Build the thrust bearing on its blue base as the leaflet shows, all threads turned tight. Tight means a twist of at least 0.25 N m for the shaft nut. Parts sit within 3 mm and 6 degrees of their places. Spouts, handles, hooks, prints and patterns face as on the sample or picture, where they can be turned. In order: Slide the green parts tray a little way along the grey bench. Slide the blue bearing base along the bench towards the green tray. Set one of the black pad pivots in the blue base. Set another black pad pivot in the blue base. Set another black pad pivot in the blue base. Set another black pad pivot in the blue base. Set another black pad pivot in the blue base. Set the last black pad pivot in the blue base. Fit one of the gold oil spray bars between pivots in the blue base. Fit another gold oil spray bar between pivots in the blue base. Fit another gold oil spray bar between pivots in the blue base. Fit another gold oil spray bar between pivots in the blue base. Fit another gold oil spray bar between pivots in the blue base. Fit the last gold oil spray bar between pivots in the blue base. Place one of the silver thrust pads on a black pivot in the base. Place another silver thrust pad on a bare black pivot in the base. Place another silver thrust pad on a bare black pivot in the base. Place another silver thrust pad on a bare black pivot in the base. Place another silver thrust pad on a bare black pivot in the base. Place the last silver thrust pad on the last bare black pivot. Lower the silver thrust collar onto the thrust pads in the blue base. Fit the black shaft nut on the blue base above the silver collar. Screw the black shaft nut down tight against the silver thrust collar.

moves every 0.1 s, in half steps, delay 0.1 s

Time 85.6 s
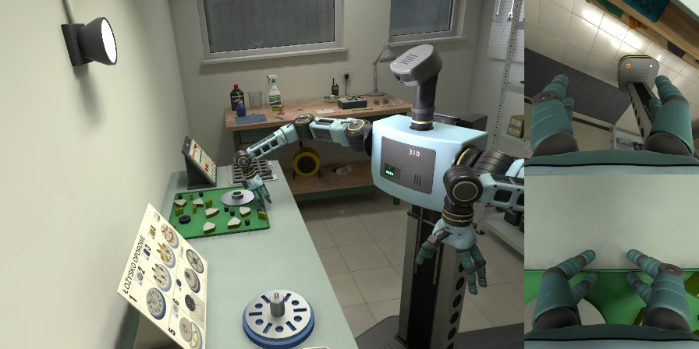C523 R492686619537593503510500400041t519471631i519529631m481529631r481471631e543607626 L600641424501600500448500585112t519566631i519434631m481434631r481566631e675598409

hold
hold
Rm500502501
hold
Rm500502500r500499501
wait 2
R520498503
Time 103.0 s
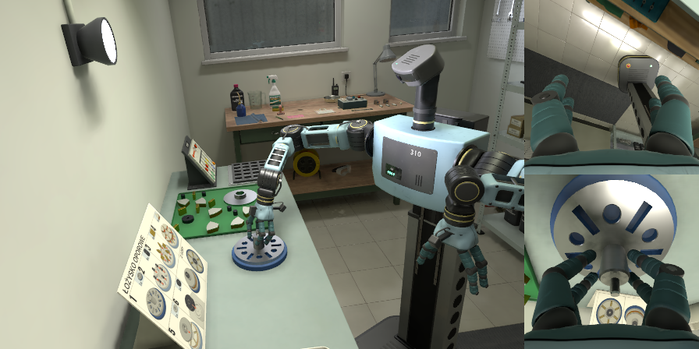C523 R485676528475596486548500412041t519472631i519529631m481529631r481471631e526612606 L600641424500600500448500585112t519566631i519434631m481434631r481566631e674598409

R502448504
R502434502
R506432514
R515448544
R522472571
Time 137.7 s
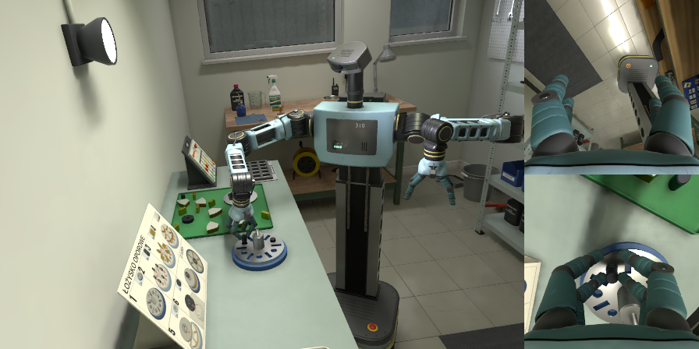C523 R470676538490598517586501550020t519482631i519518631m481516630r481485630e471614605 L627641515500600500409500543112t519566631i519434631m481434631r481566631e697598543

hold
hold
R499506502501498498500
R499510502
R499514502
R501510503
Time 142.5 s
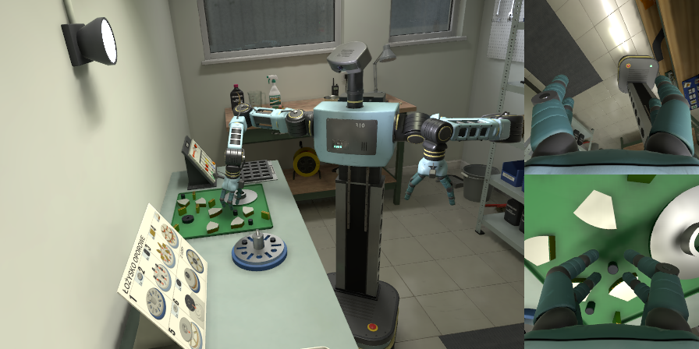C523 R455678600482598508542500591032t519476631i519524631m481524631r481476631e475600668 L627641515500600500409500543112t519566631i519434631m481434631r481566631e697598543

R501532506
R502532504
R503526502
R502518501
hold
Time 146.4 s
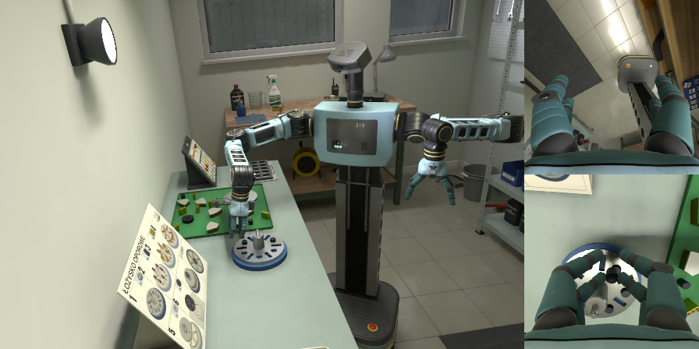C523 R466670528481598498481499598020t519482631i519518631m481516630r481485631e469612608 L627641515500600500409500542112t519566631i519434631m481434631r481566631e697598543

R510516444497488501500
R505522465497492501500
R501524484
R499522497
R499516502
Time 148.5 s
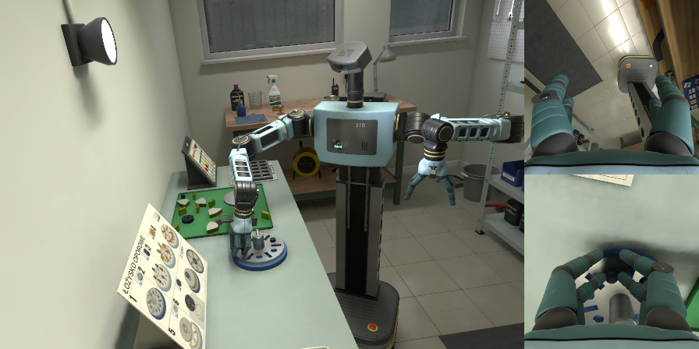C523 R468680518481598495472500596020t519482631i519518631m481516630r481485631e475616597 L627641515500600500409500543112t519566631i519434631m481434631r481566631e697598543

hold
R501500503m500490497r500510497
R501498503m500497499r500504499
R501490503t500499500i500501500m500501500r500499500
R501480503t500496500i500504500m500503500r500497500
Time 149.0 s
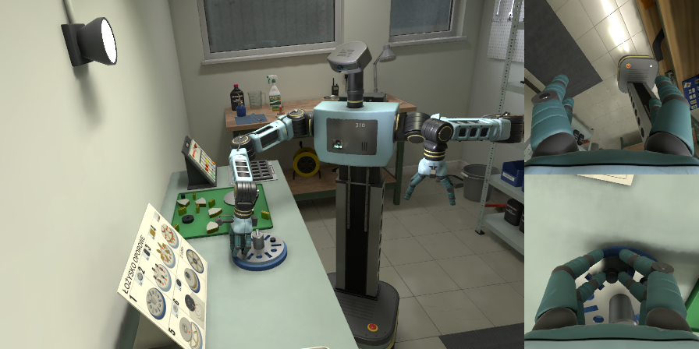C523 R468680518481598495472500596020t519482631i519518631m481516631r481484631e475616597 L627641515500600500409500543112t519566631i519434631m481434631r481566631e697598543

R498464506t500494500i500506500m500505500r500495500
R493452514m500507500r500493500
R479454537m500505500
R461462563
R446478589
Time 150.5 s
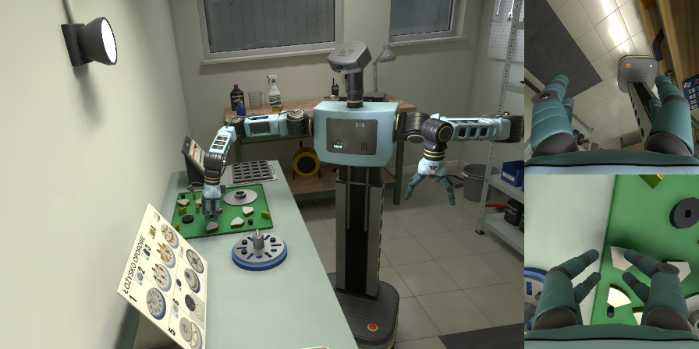C523 R436670569481598494470500595032t519476631i519524631m481524631r481476631e466607644 L627641515500600500409500543112t519566631i519434631m481434631r481566631e697598543

R432500616500498500500
R432498616
R432498616500498500500
R432498616502498501500e523490550
R432498616502498501500e522492545
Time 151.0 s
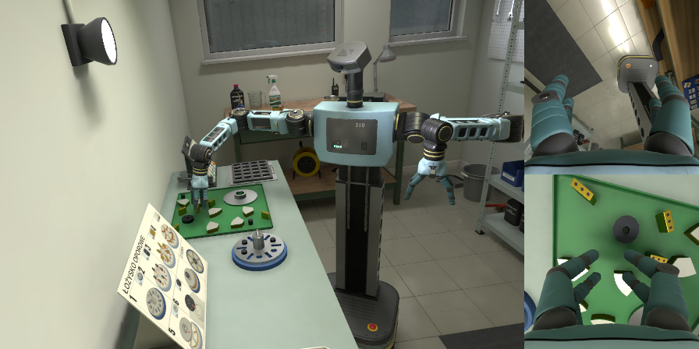C523 R421670594482598493468501595032t519476631i519524631m481524631r481476631e471603660 L627641515500600500409500543112t519566631i519434631m481434631r481566631e697598543

R432498616502498501500e520498538
R432498616500498500500
R432500616
R433500614502498501500
R433498614502498501500
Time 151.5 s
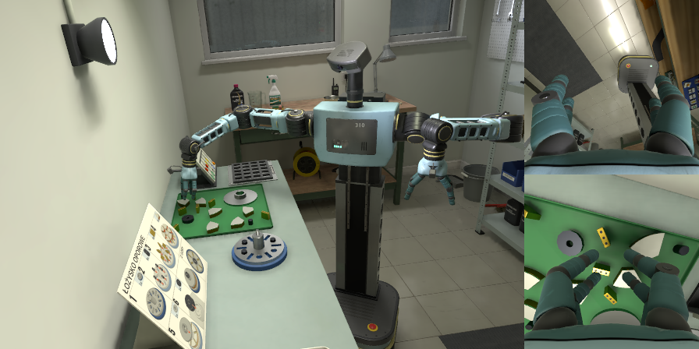C523 R406671619482598493467501594032t519476631i519524631m481524631r481476631e475602668 L627641515500600500409500543112t519566631i519434631m481434631r481566631e697598543

R434498612
R439502606
R447506594501498503500
R457512575
R468518556
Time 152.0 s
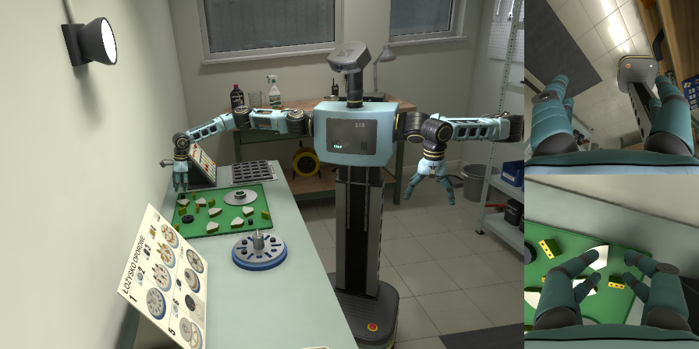C523 R392672641482598493465501594032t519476631i519524631m481524631r481476631e475602667 L627641515500600500409500543112t519566631i519434631m481434631r481566631e697598543

R482524533502500501500
R491524516
R498520506
R502514504
R502508501
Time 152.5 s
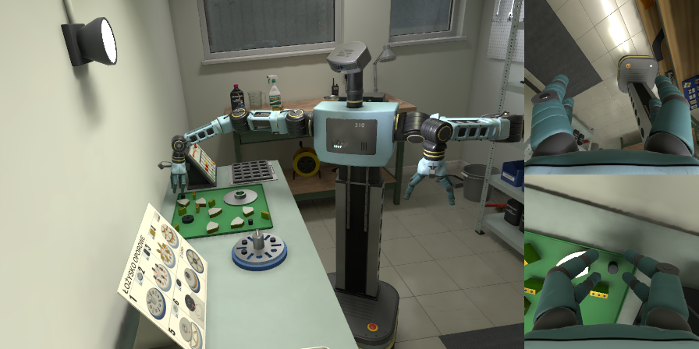C523 R388677647482598493465500594032t519476631i519524631m481524631r481476631e472604662 L627641515500600500409500543112t519566631i519434631m481434631r481566631e697598543

hold
R503500499
hold
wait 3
R504498501
hold
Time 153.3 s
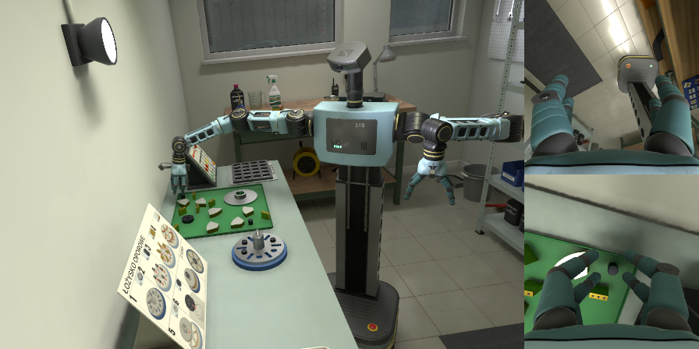C523 R388678647482598493465500594032t519476631i519524631m481524631r481476631e472604662 L627641515500600500409500543112t519566631i519434631m481434631r481566631e697598543

R504496501
hold
hold
hold
R502510504
R501522506
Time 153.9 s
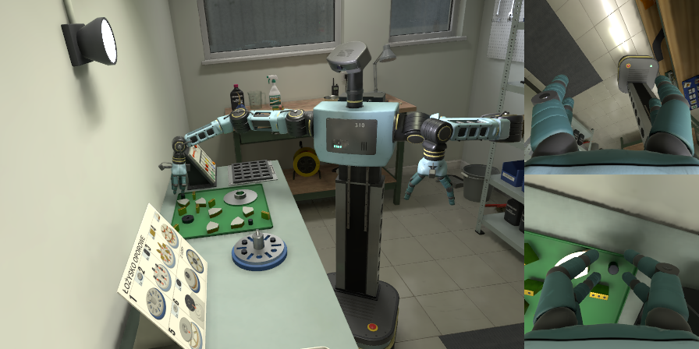C523 R389677647482598493465500594032t519476631i519524631m481524631r481476631e472604662 L627641515500600500409500543112t519566631i519434631m481434631r481566631e697598543

R501532506
R501532503
R501526503
R502516501
R502508501
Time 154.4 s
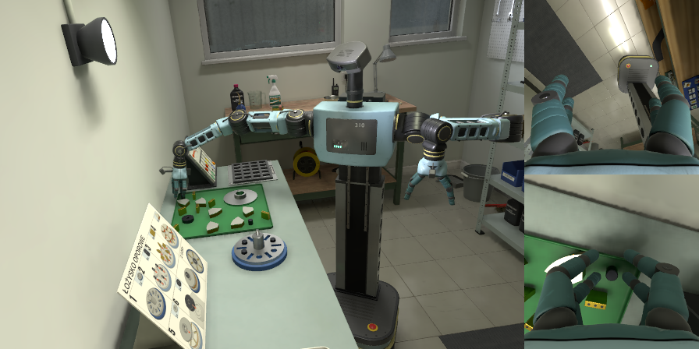C523 R388683648482598493465500594032t519476631i519524631m481524631r481476631e471606660 L627641515500600500409500543112t519566631i519434631m481434631r481566631e697598543

hold
hold
hold
Rt500506500i500494500m500492500r500507500
Rm500488498r500512498
Rm500488498r500512498
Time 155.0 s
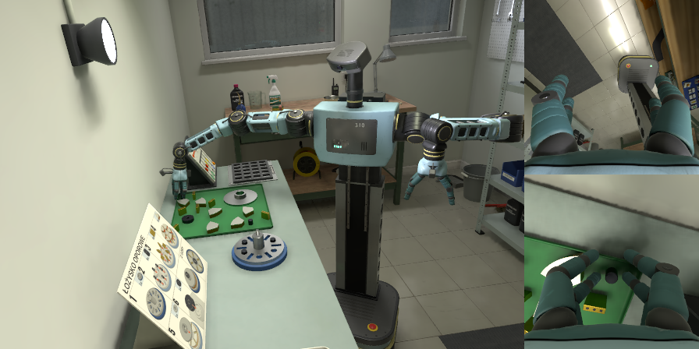C523 R388685648482598493465500594031t519477631i519523631m481523631r481477631e471606659 L627641515500600500409500543112t519566631i519434631m481434631r481566631e697598543

Rm500488497r500512497
Rm500487496r500513496
Rm500487495r500514495
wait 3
R504490501
R504482501
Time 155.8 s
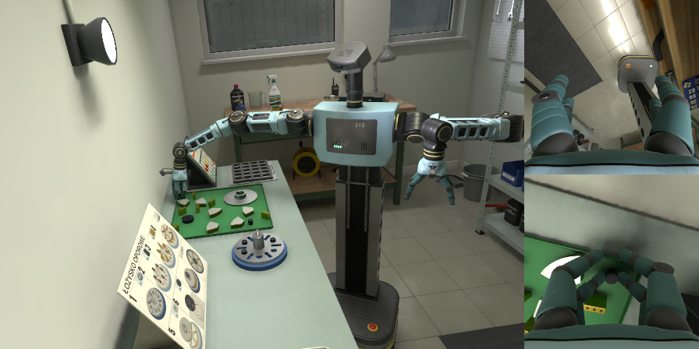C523 R388685648482598493465500594020t519482631i519518631m481515630r481484631e471606659 L627641515500600500409500543112t519566631i519434631m481434631r481566631e697598543

R502466501
R503452499
R505434489500494500500
R512418476500488500500
R520410450499482502500e512488528
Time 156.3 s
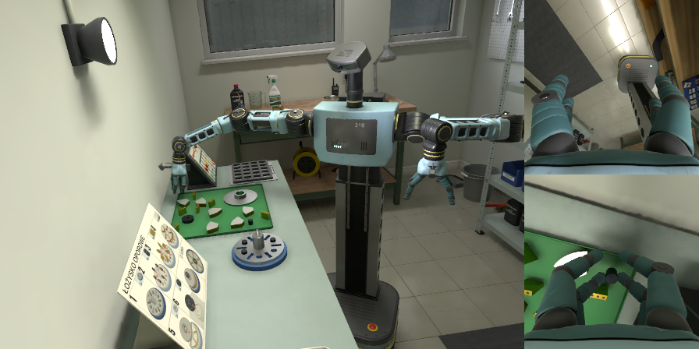C523 R389676647482598493464500593020t519482631i519518631m481515630r481484631e472604662 L627641515500600500409500543112t519566631i519434631m481434631r481566631e697598543

R529414427499478502500e511492522
R537436401500476500500e505500511
R543462386498472499500
R548482375498470499500
R551494375498470499500
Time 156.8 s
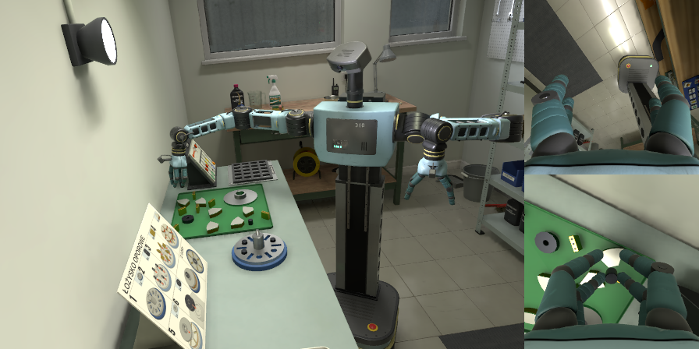C523 R395662628483598490448500585020t519482631i519518631m481515630r481484631e474602666 L627641515500600500409500542112t519566631i519434631m481434631r481566631e697598543

R554496374498470499500
R557498376500468500500
R560498379500468500500
R563498381498466499500
R565498382498466499500
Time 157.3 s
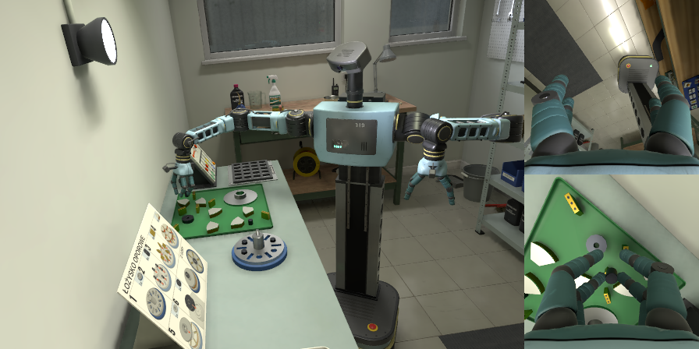C523 R407661601485598486430499571020t519482631i519518631m481515630r481484631e471603661 L627641515500600500409500543112t519566631i519434631m481434631r481566631e697598543

R567498383498466499500
R571498384498466499500
R574498386498464499500
R578496388500464500500
R579498389500464500500
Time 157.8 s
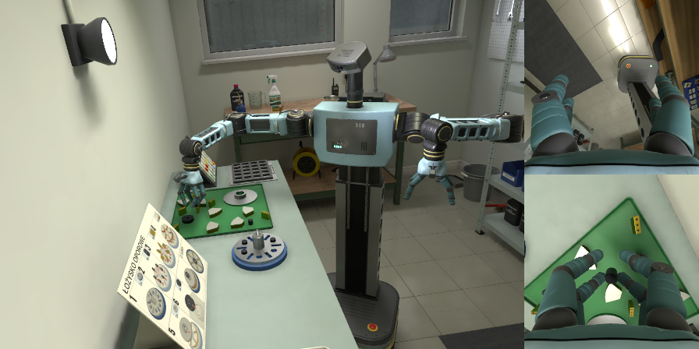C523 R421661575490598483414500550020t519482631i519518631m481515630r481484631e468605651 L627641515500600500409500543112t519566631i519434631m481434631r481566631e697598543

R581498393500466500500
R583498395498466499500e487502430
R586498397498466499500e493502429
R588496398497466501500
R591498400499466502500
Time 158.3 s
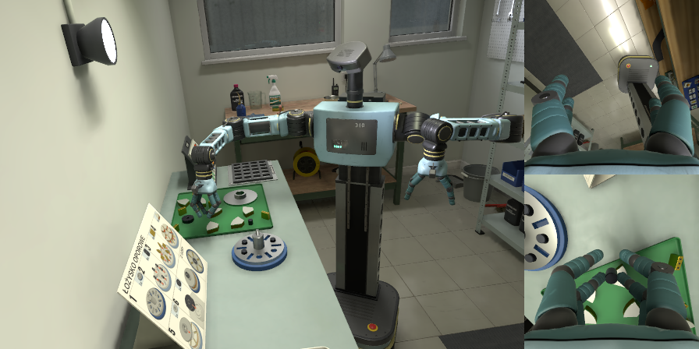C523 R439661552495598481404500526020t519482631i519518631m481515630r481484631e465606637 L627641515500600500409500543112t519566631i519434631m481434631r481566631e697598543

R593498401498466499500
R595498405498466499500
R596496408498468499500
R599496410500468500500
R600498412500470500500
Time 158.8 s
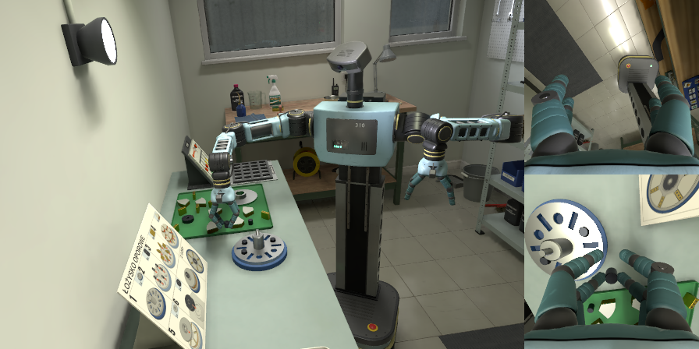C523 R459661530500598480400500501020t519482631i519518631m481515630r481484631e466608619 L627641515500600500409500543112t519566631i519434631m481434631r481566631e697598543

R604504414500472500500
R603510418497472501500
R591526429497476501500e534506426
R575540445498480499500
R551550462498484499500
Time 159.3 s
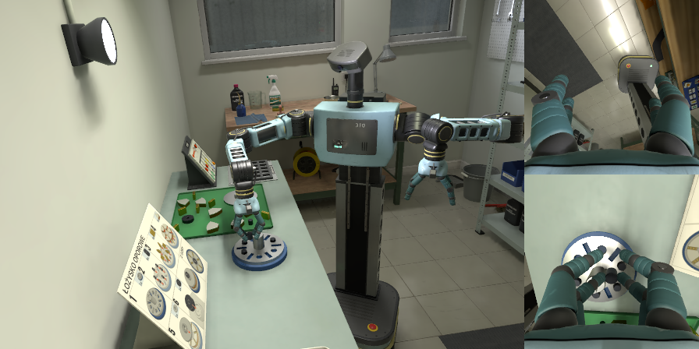C523 R481664512503598481402500481020t519482631i519518631m481515630r481484631e472610601 L627641515500600500409500543112t519566631i519434631m481434631r481566631e697598543

R532554478498486499500
R517546490
R507536497
R502524501500498500500
R501516503
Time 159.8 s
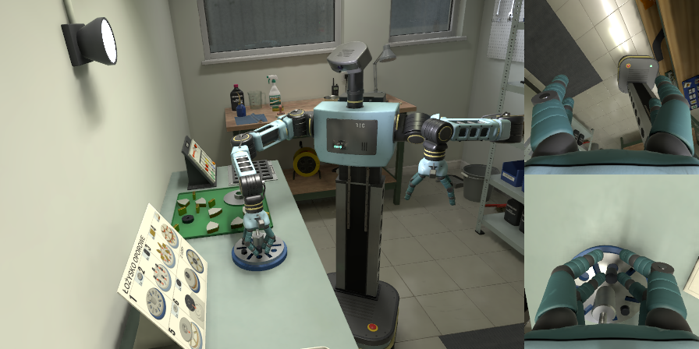C523 R487674507505598481404500473020t519482631i519518631m481515630r481484631e476613594 L627641515500600500409500543112t519566631i519434631m481434631r481566631e697598543

R501508503
R501504503
hold
hold
hold
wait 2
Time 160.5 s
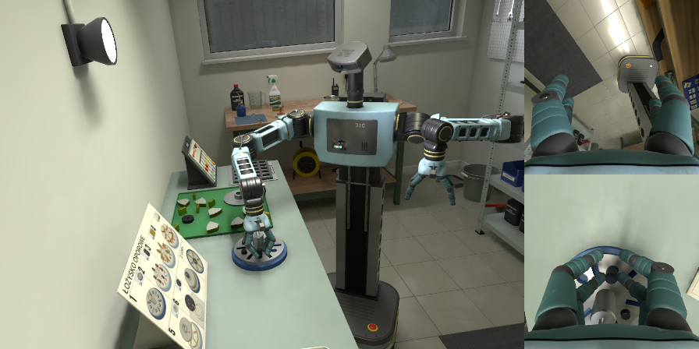C523 R487676507506598481404500473020t519482631i519518631m481515630r481484631e477614594 L627641515500600500409500543112t519566631i519434631m481434631r481566631e697598543

R498500503
hold
R498500503
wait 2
R498502503
R495504504
R495508504
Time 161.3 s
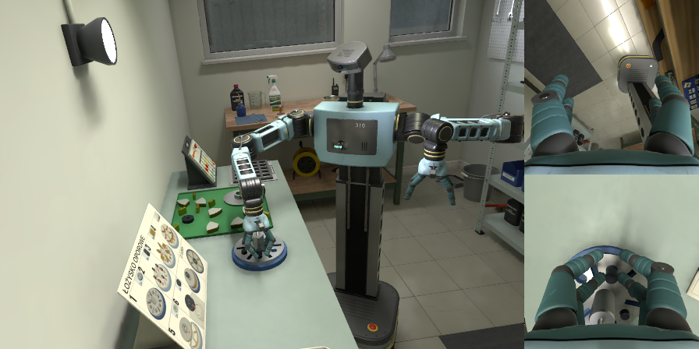C523 R486677507506598481404500473020t519482631i519518631m481515630r481484631e476615594 L627641515500600500409500543112t519566631i519434631m481434631r481566631e697598543

R498508503
R499508502
R502508501
R502510501
R501510503
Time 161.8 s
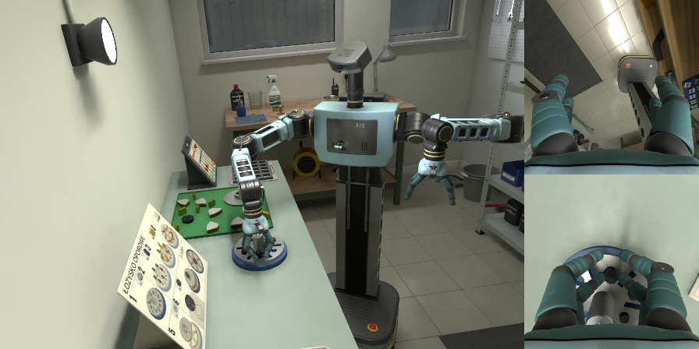C523 R486679507506598481404500473020t519482631i519518631m481515630r481484631e477615594 L627641515500600500409500543112t519566631i519434631m481434631r481566631e697598543

R498510503
hold
R498504503
hold
hold
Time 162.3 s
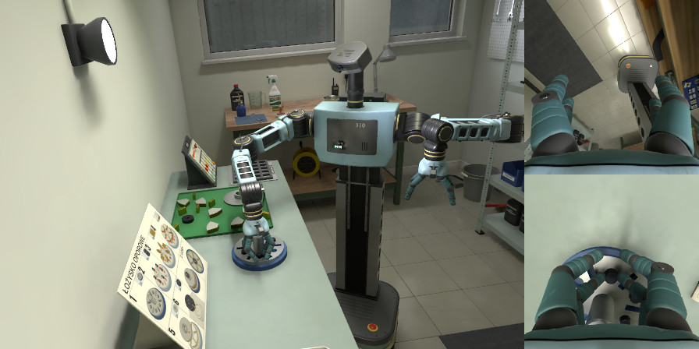C523 R486680507506598481404500473020t519482631i519518631m481515630r481484631e477616594 L627641515500600500409500542112t519566631i519434631m481434631r481566631e697598543

hold
Rm500491497r500510497
R498498503m500497499r500504499
R498490503t500499500i500501500m500501500r500499500
R498480503t500496500i500504500m500503500r500497500
R499462504499498502500t500494500i500506500m500505500r500495500
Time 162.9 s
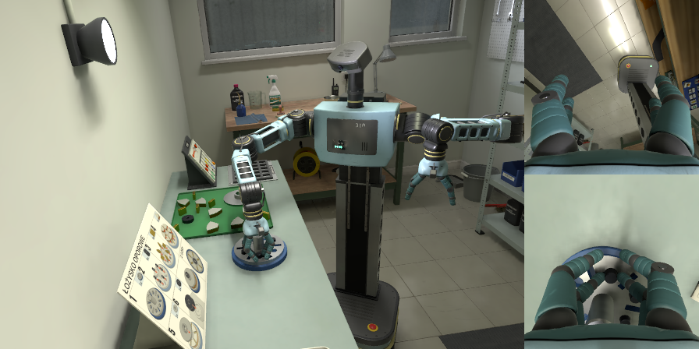C523 R486680508506598481404500473020t519482631i519518631m481515630r481482631e477616594 L627641515500600500409500543112t519566631i519434631m481434631r481566631e697598543

R502444508499496502500m500507500r500494500
R502424518500492500500
R500412532500486500500
R495410560500480500500r500499500
R492418589500476500500m500501501
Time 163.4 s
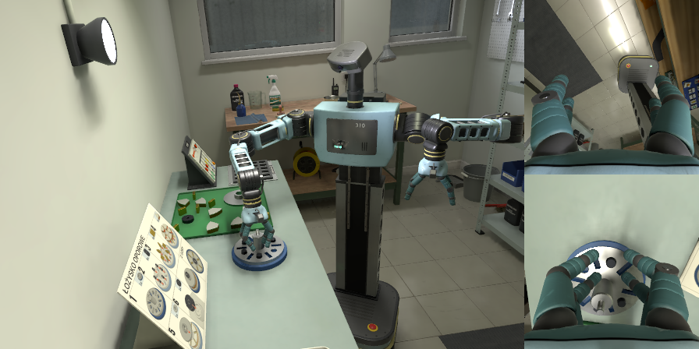C523 R486668510506598481405499469032t519476631i519524631m481523630r481476631e474611597 L627641515500600500409500543112t519566631i519434631m481434631r481566631e697598543

R488442616501474498500
R486466632501470498500
R486486639501470498500
R486496639503468499500
R486502639503468499500
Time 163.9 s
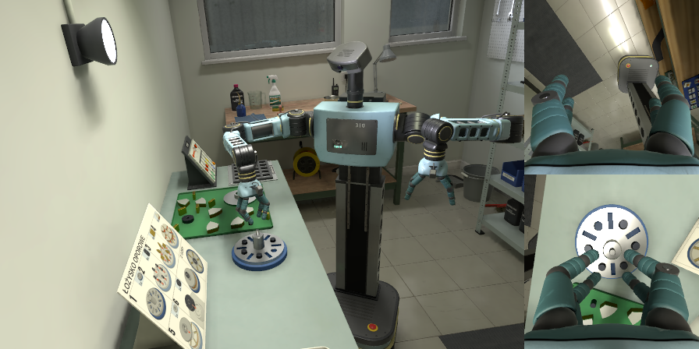C523 R483656533509598481413499451032t519476631i519524631m481524631r481476631e466607619 L627641515500600500409500542112t519566631i519434631m481434631r481566631e697598543

R486506639503468499500
R487520637503470499500
R489538628503472499500
R492558606504476498500
R494572579502478497500
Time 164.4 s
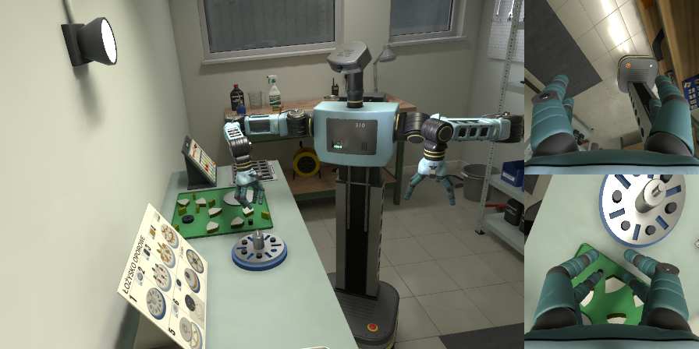C523 R480659562512598484426498433032t519476631i519524631m481524631r481476631e467605647 L627641515500600500409500543112t519566631i519434631m481434631r481566631e697598543

R497574549501482498500
R498566530501488498500
R499552516502492501500
R500538510
R502526504
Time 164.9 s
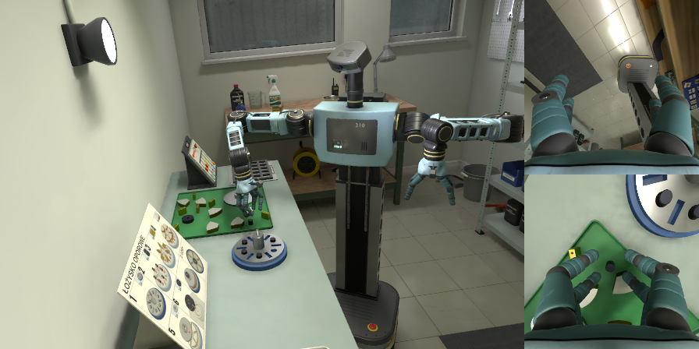C523 R479673573515598487435500424032t519476631i519524631m481524631r481476631e469605656 L627641515500600500409500543112t519566631i519434631m481434631r481566631e697598543

R501516503
R502510501
hold
hold
hold
